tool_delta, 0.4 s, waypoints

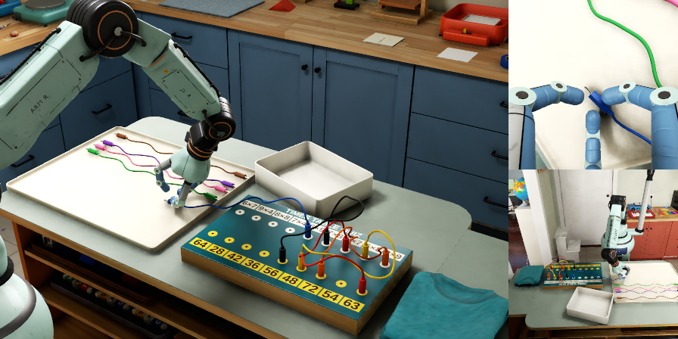R -211 842 1377, -47 87 17, 82 50 -29, 24, tips 0 -20 132, 17 10 133, -17 10 133. Base. Camera 1669, -1 49 87, 100 2 0

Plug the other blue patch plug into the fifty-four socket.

R497506504500499498501t500501501i500500500m500500500 B500500500
